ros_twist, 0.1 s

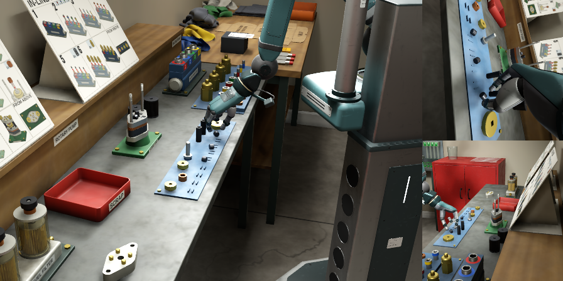R 205 425 836, 37 5 -93, -14 99 0, 13, tips 15 27 124, 15 67 126, 7 43 74. Base. Camera -1185 862 1472, 87 -26 -42, -27 -96 3

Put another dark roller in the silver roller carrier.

twist: {linear: {x: -0.002, y: -0.002, z: -0.042}, angular: {x: 0.00, y: 0.00, z: 0.00}}
gripper: {position: 0.014}
thumb: {thumb_x: 0.000, thumb_y: 0.000, thumb_z: 0.000}
index: {index_x: 0.000, index_y: 0.000, index_z: 0.000}
middle: {middle_x: 0.000, middle_y: 0.000, middle_z: 0.000}
cmd_vel: {linear: {x: 0.000, y: 0.000}, angular: {z: 0.00}}
